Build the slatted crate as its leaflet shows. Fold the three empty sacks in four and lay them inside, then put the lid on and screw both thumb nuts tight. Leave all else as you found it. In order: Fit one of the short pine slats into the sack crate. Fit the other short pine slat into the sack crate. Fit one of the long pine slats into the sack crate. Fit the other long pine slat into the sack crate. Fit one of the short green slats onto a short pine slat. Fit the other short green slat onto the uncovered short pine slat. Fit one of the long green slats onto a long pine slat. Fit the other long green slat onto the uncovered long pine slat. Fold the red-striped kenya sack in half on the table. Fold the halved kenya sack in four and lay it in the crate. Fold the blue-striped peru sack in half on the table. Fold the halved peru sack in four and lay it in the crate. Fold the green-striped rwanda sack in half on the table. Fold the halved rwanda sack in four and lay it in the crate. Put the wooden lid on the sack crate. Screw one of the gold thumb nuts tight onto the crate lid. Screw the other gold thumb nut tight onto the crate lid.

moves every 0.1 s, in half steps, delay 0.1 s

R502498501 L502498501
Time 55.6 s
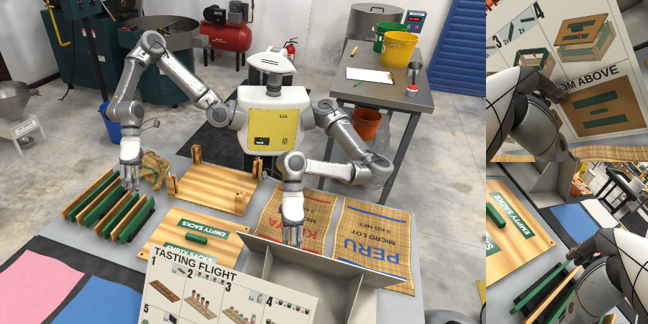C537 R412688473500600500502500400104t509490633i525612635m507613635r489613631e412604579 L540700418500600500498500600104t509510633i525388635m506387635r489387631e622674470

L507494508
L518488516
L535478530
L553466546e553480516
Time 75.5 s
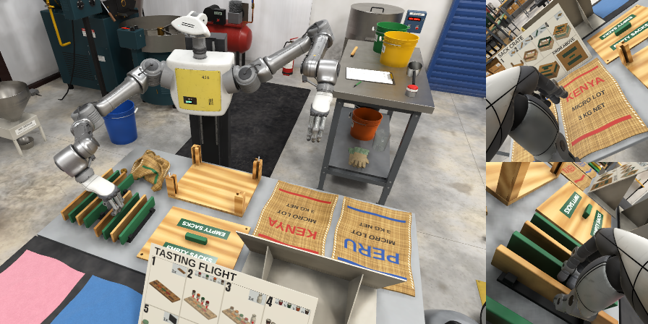C537 R386716462502600499595498468017t516533634i525568635m507566635r489568631e342671559 L574662518499600500528500596104t509510633i525388635m506387635r489387631e595602638

R548486522492484497500m500505502
R548482522492484494500m500505502 L505500504
R547478521491484493500
R546476523490484490500
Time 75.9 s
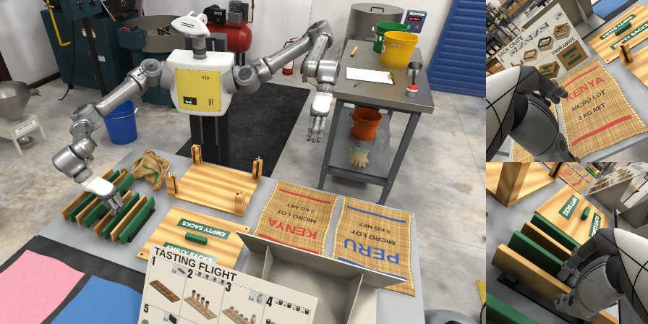C537 R386716462506600498595494468019t516533634i525568635m507570636r489568631e341672560 L574662517499600500528500596104t509510633i525388635m506387635r489387631e595603638

R546476523489486489500
R546474523488486486500
R546474523487484487500m500499499
R544478521486484489500m500497498
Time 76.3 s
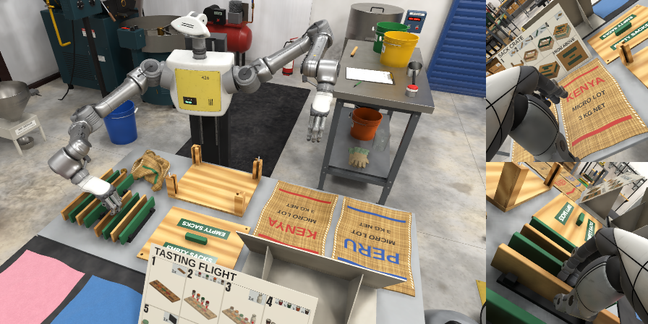C537 R385716463515599496593484468020t516534634i525568635m507571637r489568631e339674562 L574662517499600500527500596104t509510633i525388635m506387635r489387631e594602638

R547478521488486493500
R548474520490486497500m500498499
hold
R551472519
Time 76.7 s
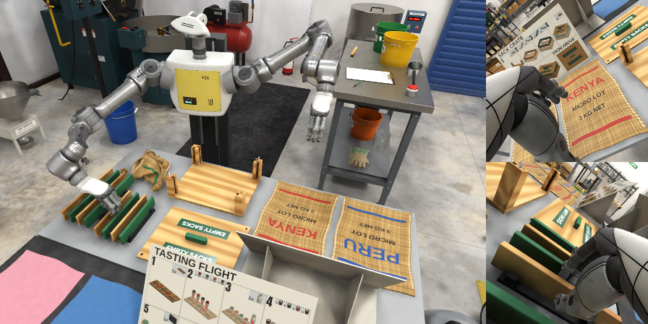C537 R385717463520598494593479468018t516534634i525568635m507568635r489568631e338676564 L574662517499600500527500596104t509510633i525388635m506387635r489387631e594602638

hold
hold
Rt500501500i500498500m500498500r500498500
Rt501504500i500495500m500495500r500495500
Ri500495500r500495500
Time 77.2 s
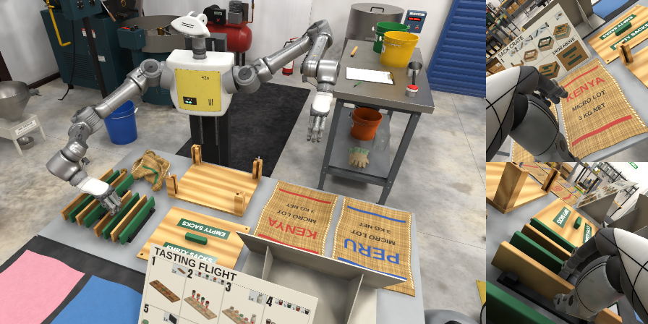C537 R385717463520598494593479469018t516534634i525568636m507568635r489568631e338676564 L574662517499600500527500596104t509510633i525388635m506387635r489387631e594602638

Rt501504500i500494500m500495500r500495500
Rt501504500i500494500m500495500r500495500
Rt501504500i500498500m500495500r500494500
Rt500503499i500497499m500499499r500498499
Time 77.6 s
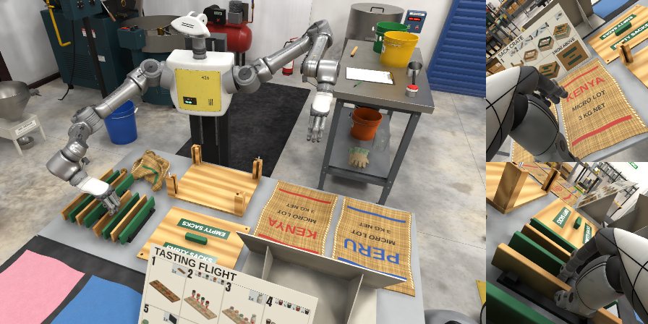C537 R385717463520598494593479469008t516538634i525562636m507563636r489563632e338676564 L574662517499600500527500596104t509510633i525388635m506387635r489387631e594602638

Rt501511496i499493497m500498498r500497499
Rt502518493i498489496m500496497r500496498
Rt502519492i498489495m499495497
Rt502519493i498488496m499494498
Rt502518494
Rt502519494
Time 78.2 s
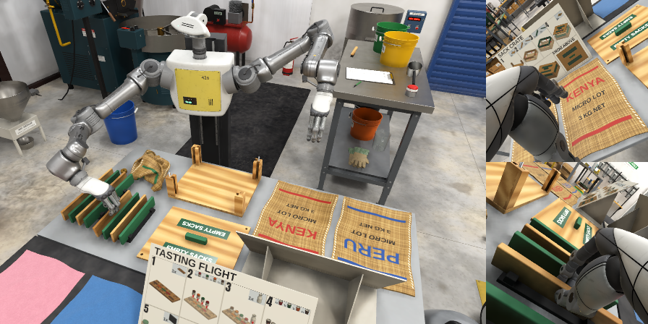C537 R385717463520598494593479469005t517540634i525560635m506561635r489561632e338677564 L574662517499600500527500596104t509510633i525388635m506387635r489387631e594602638

Rt502519493
Rt502519493i498489495
Rt502519493
Rt501519493
Rt501519493
Rt501519493
Rt501519493
Rt501519493
Rt501519493
Rt501519493
R548470520t501519493
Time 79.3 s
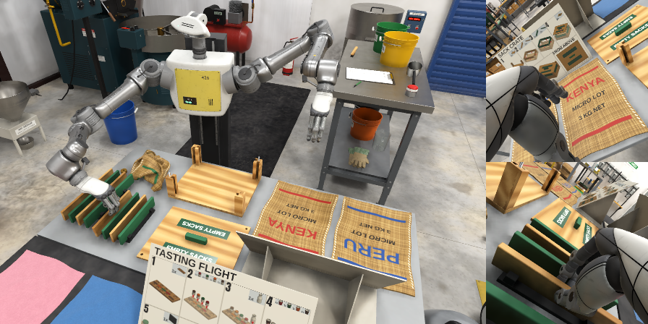C537 R385717463520598494593479469005t517539634i525560635m506561635r489561632e338676564 L574662517499600500527500596104t509510633i525388635m506387635r489387631e594602638

R548468520t501519493
R547462518t501519493
R547456518t501519493
R547450521t501519493
R547444521t501519493
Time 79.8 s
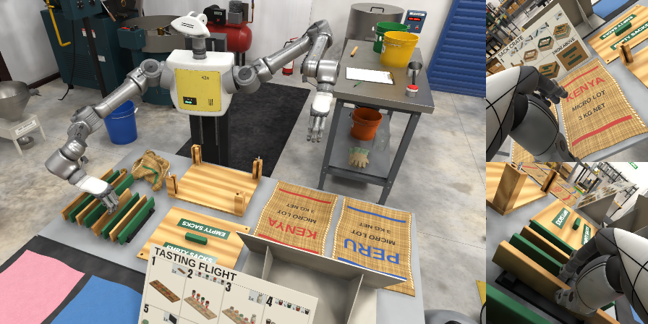C537 R385715463520598494593479469005t517539634i525560635m506561635r489560632e338676564 L574662517499600500527500596104t509510633i525388635m506387635r489387631e594602638

R547436521t501519493
R547428521t501519493
R547422521t501519493
R549422525492488504500t501519493
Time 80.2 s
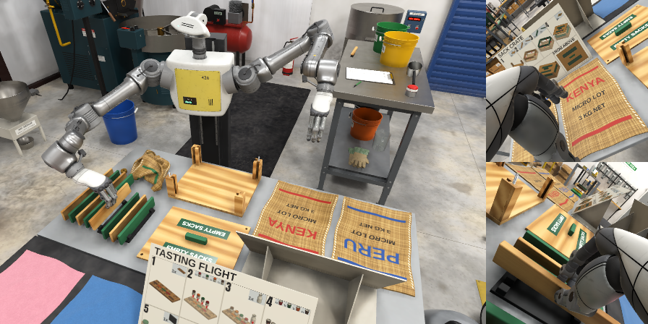C537 R385707463520598494593479469005t517539634i525560635m506560635r489560631e337673564 L574662517499600500527500596104t509510633i525388635m506387635r489387631e594602638

R557426534t501519493
R570436547495490504500t501519493
R581448555498492506500t501519493e537484468
R585456561499492507500t501519493e537486468
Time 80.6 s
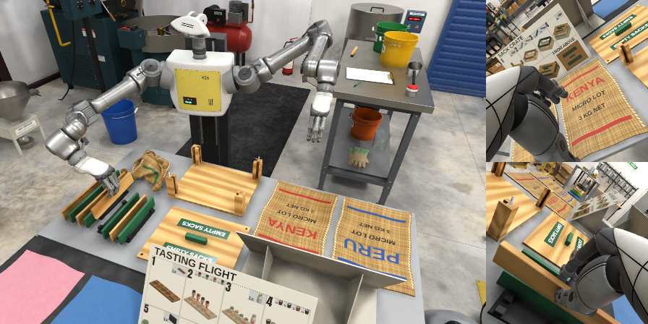C537 R390697467518598495593481468005t517539634i525560635m506560635r489560631e335669564 L574662517499600500527500596104t509510633i525388635m506387635r489387631e594602638

R586458562499494507500t501519493e537488468
R583462562501494506500t500519493
R582464561501496506500t500519493
R579466558501496506500t500519493
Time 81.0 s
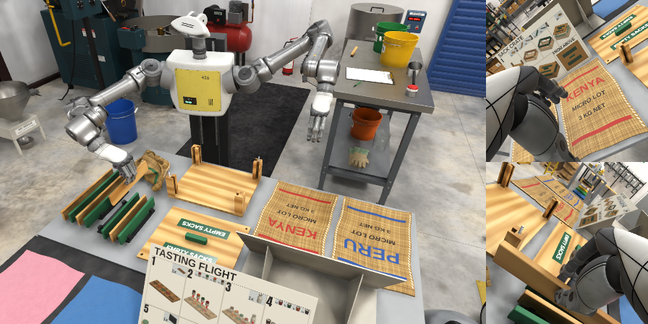C537 R403690477513599497594486468005t517539634i525560635m506560635r489560631e333665565 L574662517499600500527500596104t509510633i525388635m506387635r489387631e595602638

R576466559501498506500t500519493
R573468556504500505500t500519493
R570472557t500519493
R567480560502498504500t500519493
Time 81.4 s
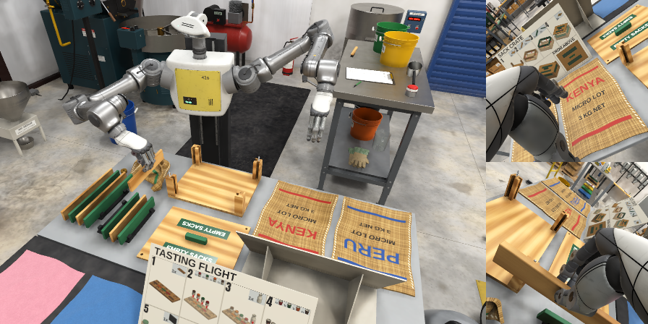C537 R418683488509600499594491467005t517539634i525560635m506560635r489560631e334662564 L574662517499600500527500596104t509510633i525388635m506387635r489387631e595602638

R561488565t500519493
R556496568t500519493
R552502570t500519493
R553504572t500519493
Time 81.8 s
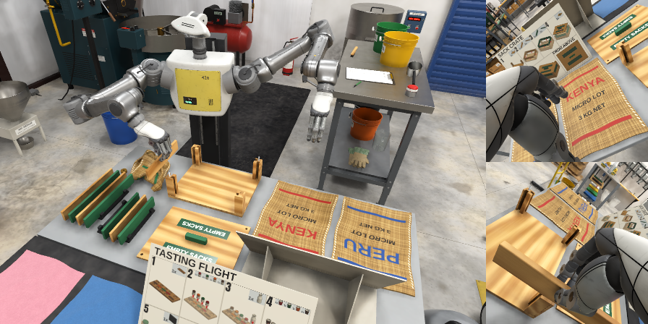C537 R430682502507600499594493468005t517539634i525560635m506560635r489560631e335661562 L574662517499600500528500596104t509510633i525388635m506387635r489387631e595602638

R553506572t500519493
R552506570t500519493
R543510561t500519493e525516484
R532514547t500519493
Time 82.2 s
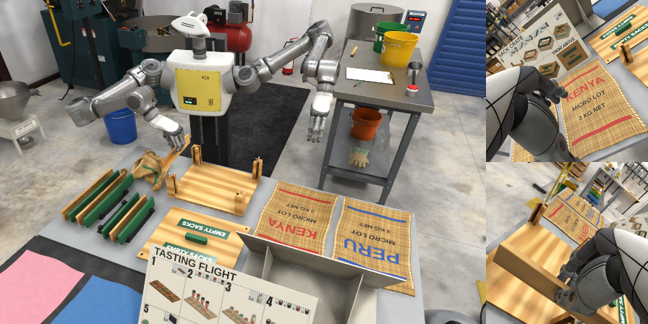C537 R439683514508600499594492468005t517539634i525560635m506560635r489560631e337663561 L574662517499600500527500596104t509510633i525388635m506387635r489387631e595602638

R520514533t500519493
R511512519t500519493
R507508511t500519493
Rt500519493
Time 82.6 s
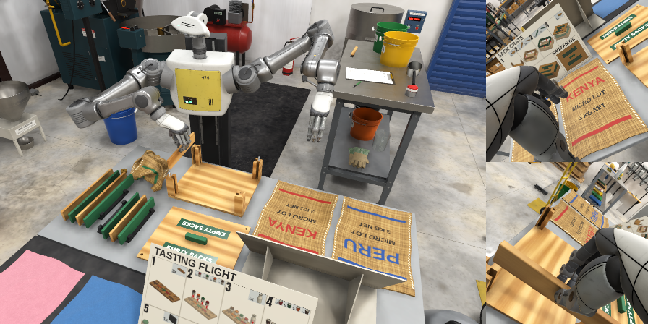C537 R444686521508600499594492468005t517539634i525560635m506560635r489560631e338665561 L574662517499600500527500596104t509510633i525388635m506387635r489387631e595602638

Rt500519493
Rt500519493
Rt500519493
Rt499519493
R502504504t499519493
R504508505499500502500t499519493
R505512504498500503500t499519493
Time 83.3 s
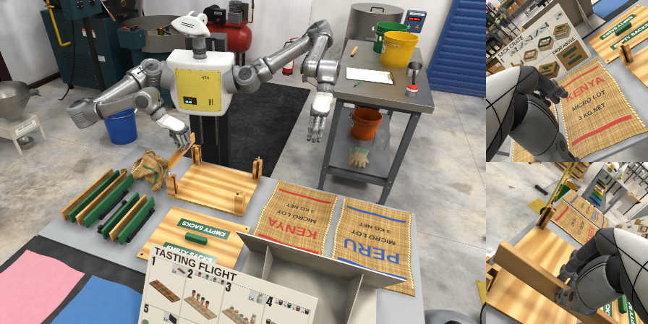C537 R444686521508600499594492468005t517539634i525560635m506560635r489560631e338665561 L574662517499600500527500596104t509510633i525388635m506387635r489387631e595602638

R505514504499500504500t499519493
R505518504499498504500t499519493
R505518504498498503500t499519493
R505516504498500503500t499519493
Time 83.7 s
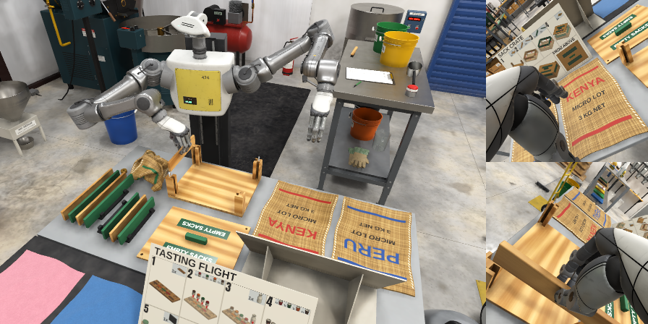C537 R444689521506600498595494468005t517539634i525560635m506560635r489560631e338666561 L574662517499600500527500596104t509510633i525388635m506387635r489387631e595602638

R504512505498500503500t499519493
R504510505t499519493
Rt499519493
R505502504499500502500t499519493
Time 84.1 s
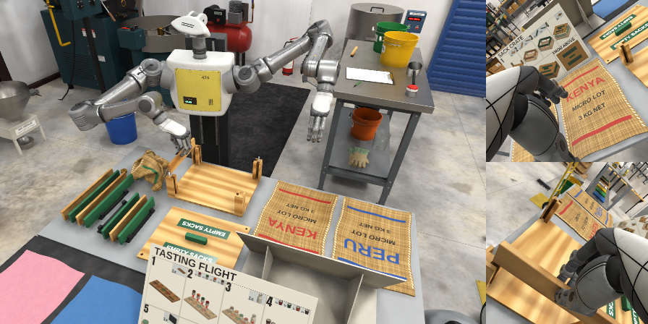C537 R444692522504600497595495469005t517539634i525560635m506560635r489560631e339668561 L574662517499600500527500596104t509510633i525388635m506387635r489387631e595602638

Rt499519493
Rt499519493
Rt499519493
Rt499519493
Rt499519493
R502500504t499519493i498489496
Rt499519493
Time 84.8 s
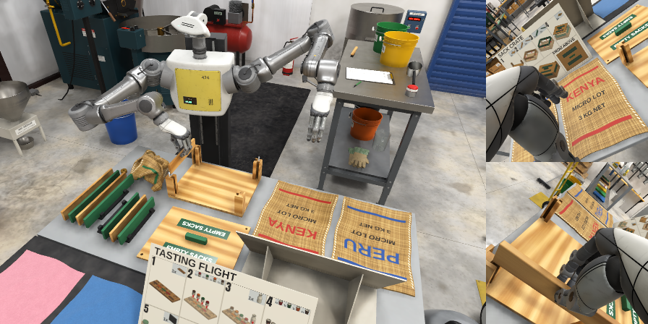C537 R444692522504600496595495469005t517539634i525560635m506560635r489560631e339668561 L574662517499600500527500596104t509510633i525388635m506387635r489387631e595602638

Rt499519493
Rt499519493
Rt499519493
Rt498519493
R505502504t498519493
R505502504502498501500t498519493
Rt498519493
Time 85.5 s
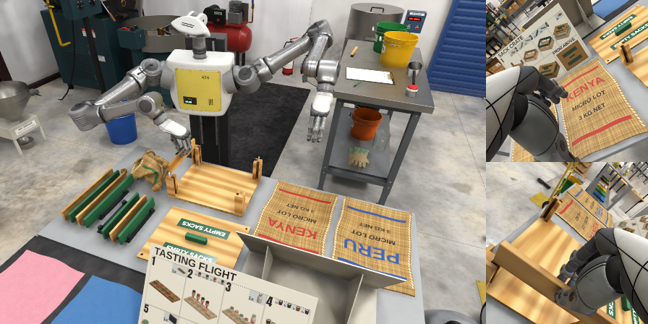C537 R444692522504600496595495469005t517539634i525560636m506560635r489560631e339668561 L574662517499600500527500596104t509510633i525388635m506387635r489387631e595602638

R503502502t498519493
R503504502500498500500t498519493
R505504504t498519493
R505504504t498519493
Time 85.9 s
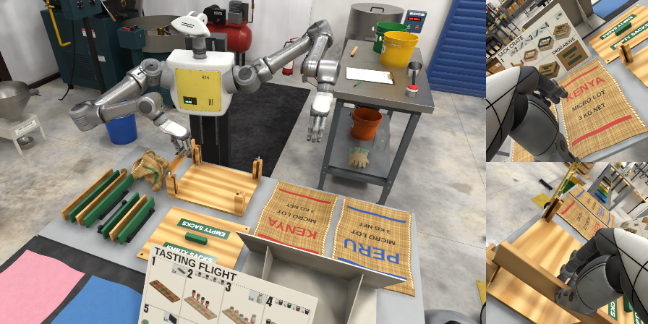C537 R444693522504600497595495470005t517539634i525560636m506560635r489560631e339668561 L574662517499600500527500596104t509510633i525388635m506387635r489387631e595602638

R503506502t498519493
R503508502t498519493
Rt498519493
R505504504t498519493m501496498
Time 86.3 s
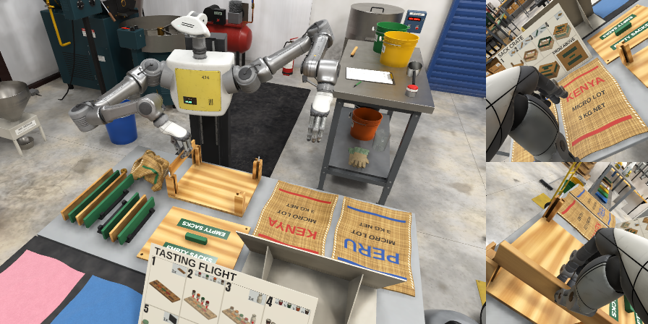C537 R444694521504600497595495471005t517539634i525560636m506560635r489560631e339669561 L574662517499600500527500596104t509510633i525388635m506387635r489387631e595602638

R504504505t498519493
Rt498519493
Rt498519493
R503500502t498519492
Rt498519492m499496498
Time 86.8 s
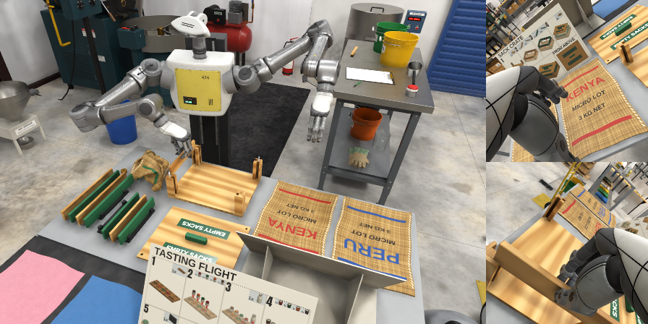C537 R444695522504600497595495470005t517539634i525560636m507561635r489560631e339670561 L574662517499600500527500596104t509510633i525388635m506387635r489387631e595602638

Rt498519493
R503502502t498519493
R503506502t498519493
R503510502t498519493
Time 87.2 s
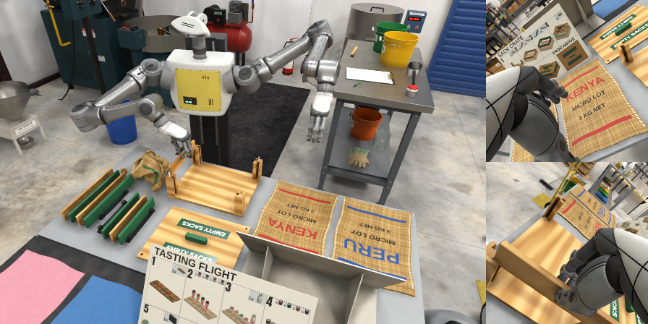C537 R444695521504600497595495470005t517539634i525560636m507561635r489560631e339670561 L574662517499600500527500596104t509510633i525388635m506387635r489387631e595602638

R502514504t498519493
R504520505500502500500t498519493
R505526504t498519493
R505532504t498519493
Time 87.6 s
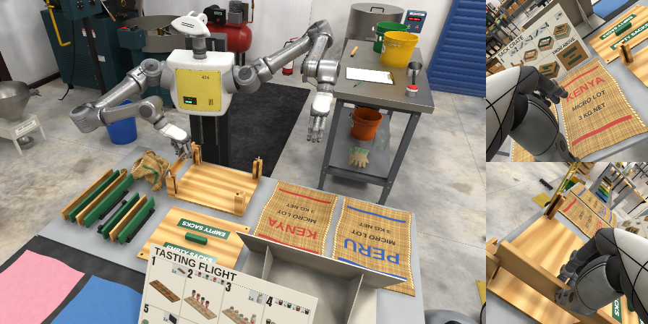C537 R444697521504600497595495470005t517539634i525560636m507560635r489560631e339672562 L574662517499600500527500596104t509510633i525388635m506387635r489387631e595602638

R503536502t498519493
R502538504t498519493
R502540504t498519493
R505538504t498519493
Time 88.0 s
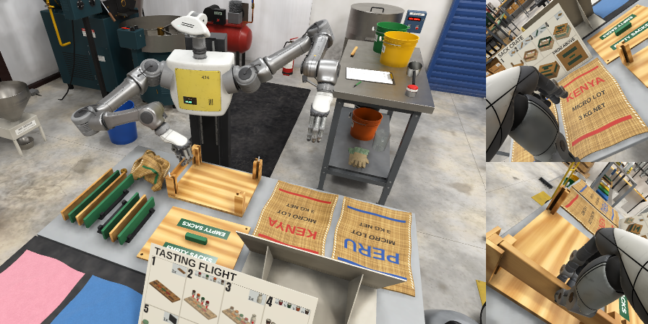C537 R444705521504600497595495470005t517539634i525560636m507560635r489560631e339677564 L574662517499600500527500596104t509510633i525388635m506387635r489387631e595602638

R505538504t498519493
R504536505t497519493
R502530504t497519493
R502524504t497519493
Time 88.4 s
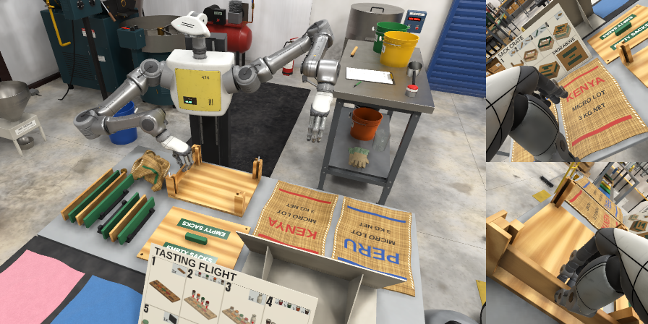C537 R444712521504600497595495470005t517539634i525560636m507560635r489560631e339682566 L574662517499600500527500596104t509510633i525388635m506387635r489387631e595602638

R503516502t497519493
R502512504t497519493
Rt497519493
R504504505t497519493
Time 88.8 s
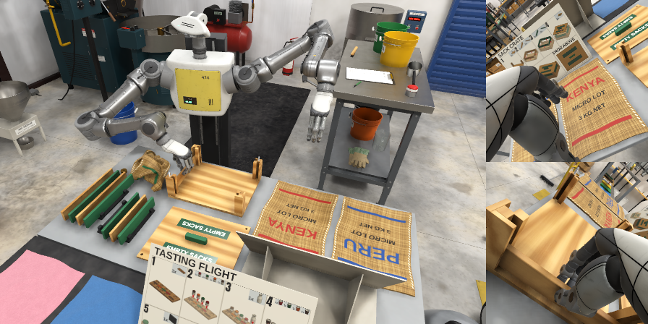C537 R444716521504600497595495470005t517539634i525560636m507560635r489560631e339684567 L574662517499600500527500596104t509510633i525388635m506387635r489387631e595602638

Rt497519493
Rt497519493
R503502502t497519493
Rt498515495i498491497m500497499r500498499
Rt499505498i499497499m500499499r500499500
Rt500499500i500501500m500501500r500501500
hold
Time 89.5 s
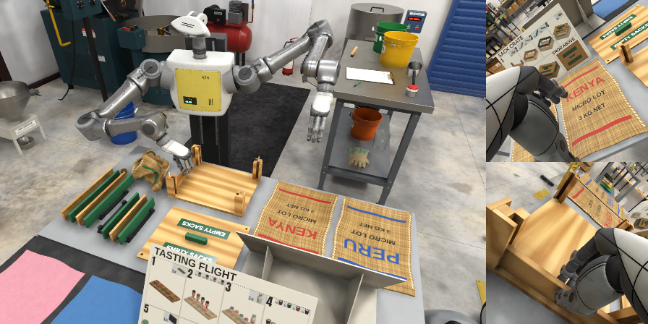C537 R444716521504600497595495470005t517539634i525560636m507561635r489560631e339684567 L574662517499600500527500596104t509510633i525388635m506387635r489387631e595602638

Ri500501500m500501500r500501500
Rt500499500i500501500m500501500r500501500
Rt500498500i500503500m500503500r500503500
Rt499494500i500507500m500506500r500508500
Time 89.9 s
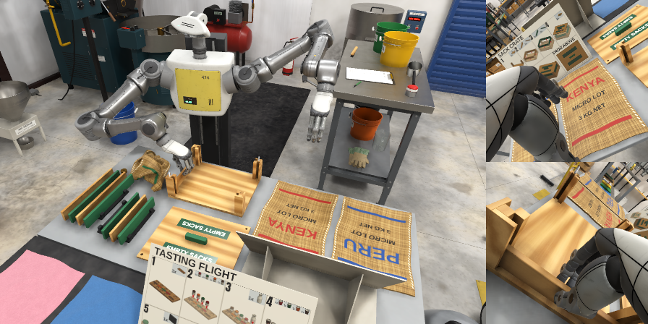C537 R444716521504600497595495470010t516537634i525563636m507562635r489562632e339684567 L574662517499600500527500596104t509510633i525388635m506387635r489387631e595602638

Rt499495500m500506500
Rt500498500i500504500
hold
hold
hold
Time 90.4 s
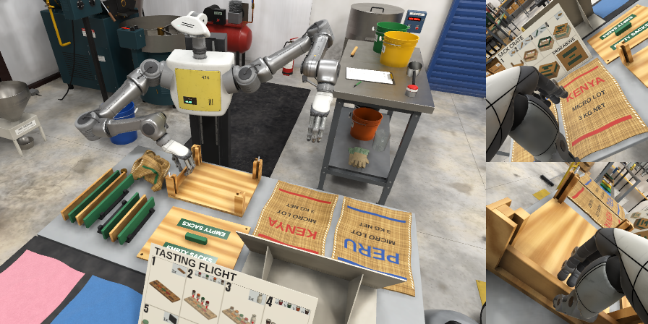C537 R444716521504600497595495470020t516533634i525569636m507569635r489569632e339684567 L574662517499600500527500596104t509510633i525388635m506387635r489387631e595602638

hold
hold
R502504504
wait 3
R504498505
R504490505
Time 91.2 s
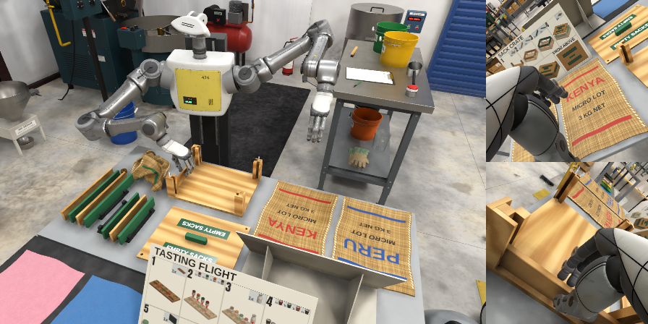C537 R444716521504600497595495470020t516533634i525569636m507569635r489569632e339685567 L574662517499600500527500596104t509510633i525388635m506387635r489387631e595602638

R503480502
R503470502
R502460501
R501456498
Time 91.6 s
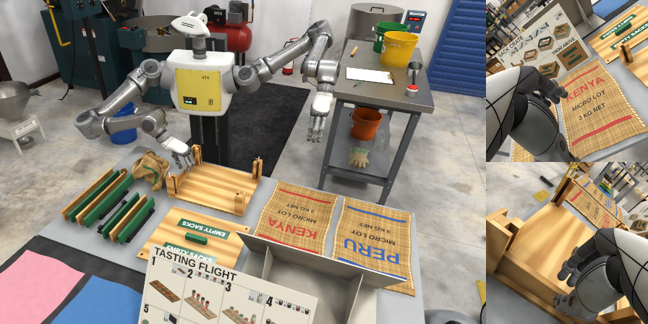C537 R444712521504600497595495470020t516533634i525569636m507569635r489569632e339682566 L574662517499600500527500596104t509510633i525388635m506387635r489387631e595602638

R501470498
hold
hold
hold
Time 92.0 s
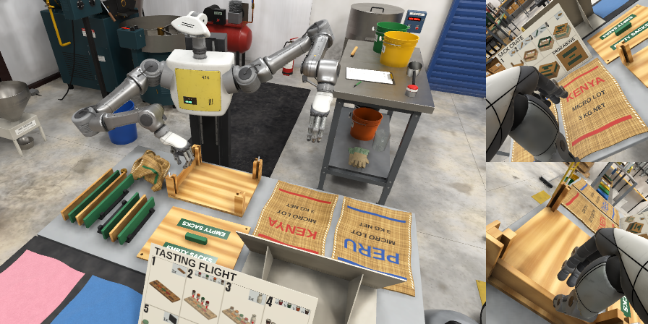C537 R444706520504600497595495470020t516533634i525569636m507569635r489569632e338677564 L574662517499600500527500596104t509510633i525388635m506387635r489387631e595602638

R501470496t500503500i500497499m500497500r500497500
R498440486t500505499i500496499m500499500
R491432475t500501500i500498500m500499500r500498500
R481444465500500500500t500502500i500499500m500499500
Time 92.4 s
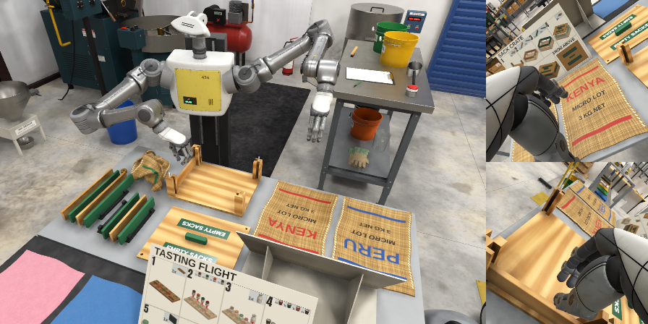C537 R443698518504600497595495470014t516536634i525566635m507567635r489567632e338673562 L574662517499600500527500596104t509510633i525388635m506387635r489387631e595602638

R467466451t500509498i499496499m500497499
R457484439500502497500t500499500i500499500m500499500
R450494431500502497500t500498500
R447498428500502497500
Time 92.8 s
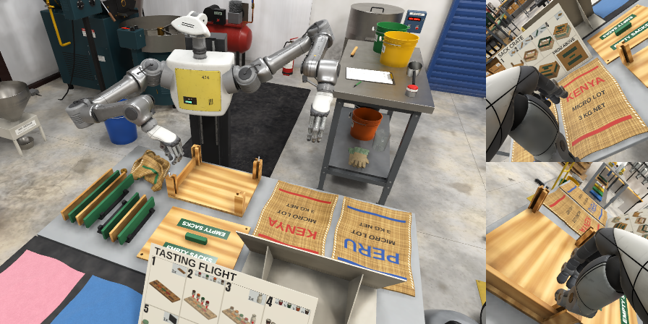C537 R435691506506600497595494469010t517539633i524564635m507565635r489567632e336666562 L574662517499600500527500596104t509510633i525388635m506387635r489387631e595602638

R447498428500500497500t500498501
R447498428500502497500i500501500
R447498428498502496500
R450498431
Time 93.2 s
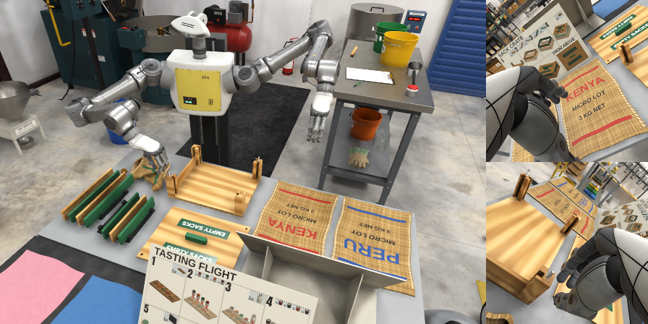C537 R423691491508600498595491469014t516535634i525565635m507566635r489567632e335665563 L574662517499600500527500596104t509510633i525388635m506387635r489387631e595602638

R457504434498500499500
R465514437497498500500
R470528441497496500500
R476534446494496501500
